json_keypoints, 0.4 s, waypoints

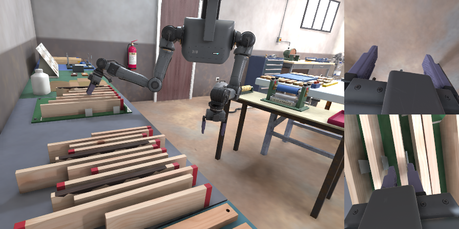R 197 -747 109, 25 -40 -88, -85 -53 0, 25. L 460 53 26, 0 0 -100, 0 -100 0, 94. Base. Camera 1476 -131 489, -93 -4 -35, -7 99 7
{"right": {"points": [167.4, -699.0, 214.7, 216.6, -735.1, 108.9, 178.2, -758.9, 108.9]}, "left": {"points": [460.1, 53.2, 145.6, 460.1, -3.8, 25.6, 460.1, 110.2, 25.6]}, "base": [0.0, 0.0, 0.000]}

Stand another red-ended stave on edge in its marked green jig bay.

{"right": {"points": [271.3, -594.5, 231.7, 320.7, -630.3, 125.9, 281.3, -654.7, 125.9]}, "left": {"points": [460.1, 53.3, 145.7, 460.2, -3.7, 25.7, 460.2, 110.3, 25.7]}, "base": [0.1, 0.2, 0.000]}
